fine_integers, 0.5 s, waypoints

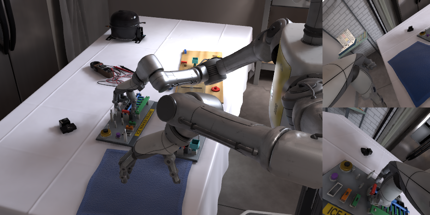R 667 -202 64, 0 -1 -100, 98 -19 0, 26, tips 14 21 135, 16 80 135, 6 47 79, -11 43 71. L 454 359 256, 0 0 -100, -100 0 0, 104, tips 9 10 133, 25 -112 135, 6 -113 135, -11 -113 131. Base. Camera 327 1006 875, 13 -83 -54, -99 -15 -1
66656,-20240,6356,24119,19982,-71,2609,1370,2120,13457,1644,7982,13549,639,4715,7944,-1060,4323,7100,45352,35897,25640,22187,-22221,13,10370,877,992,13309,2489,-11245,13485,649,-11257,13531,-1137,-11312,13133,0,0,0

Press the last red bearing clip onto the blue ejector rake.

64173,-27637,10602,24054,20098,-198,2478,1364,2268,13437,1629,7984,13539,631,4745,7969,-1054,4352,7146,45340,35889,25641,22188,-22222,9,10370,877,991,13309,2492,-11245,13485,649,-11258,13531,-1138,-11312,13133,-4,-5,0
